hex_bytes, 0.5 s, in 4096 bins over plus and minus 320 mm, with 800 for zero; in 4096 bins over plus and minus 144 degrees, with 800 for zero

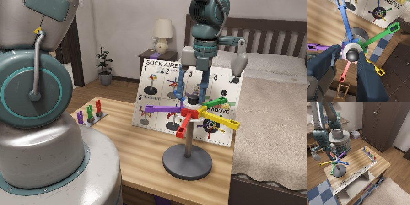R 139 291 622, 0 100 0, 97 0 -25, 48. Camera 543, 1 44 90, 100 -1 0

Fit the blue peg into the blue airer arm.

8037DC70080680280DA4A
